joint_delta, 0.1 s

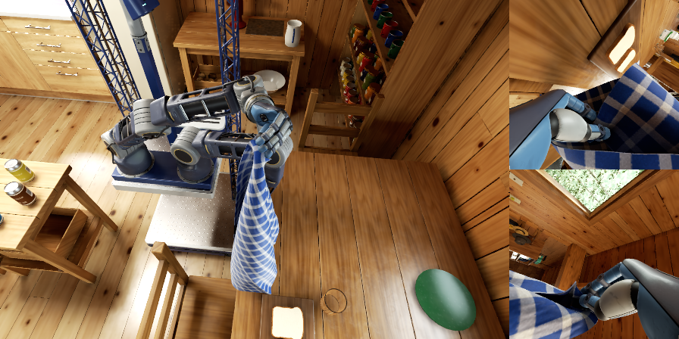R joints -56 43 56 38 -138 67 11, 557 435 753, 97 -26 0, 22 83 51, 0, tips 14 33 103, 18 41 105, 3 37 105, -11 38 102. L joints 78 65 16 131 114 78 -19, 560 410 149, 84 0 54, -54 0 84, 0, tips 12 -32 106, 18 -43 106, 4 -42 107, -10 -40 102. Torso joints 526. Camera 866 434 1116, -59 -3 -81, -9 100 2

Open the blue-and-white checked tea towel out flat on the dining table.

R500500500501500500500500t505535477i495473484m503488492r500500500 L507477485517495485508500t504470486i498516493m500509495r500502499
